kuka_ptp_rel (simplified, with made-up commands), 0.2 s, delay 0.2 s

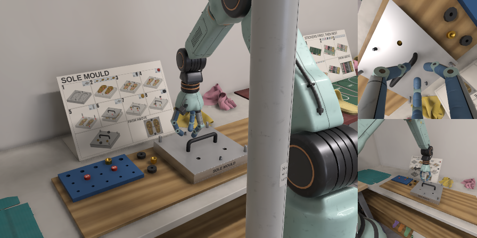R joints 10 32 96 1 45 -20, 502 -97 117, -1 -1 -100, 99 15 -1, 32, tips 0 -24 146, 21 12 146, -21 12 146. Torso joints 280. Base. Camera -297 527 657, 73 -53 -44, -58 -82 3

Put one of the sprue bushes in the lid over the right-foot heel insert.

PTP_REL {A1 -4.28, A2 1.62, A3 -1.20, A4 -0.82, A5 -0.90, A6 -2.14}
GRIP(25.2)
SET_thumb({thumb_x 0.0, thumb_y -2.9, thumb_z 1.0})
SET_index({index_x 4.0, index_y 2.6, index_z 1.8})
SET_middle({middle_x -2.9, middle_y 2.3, middle_z 1.8})
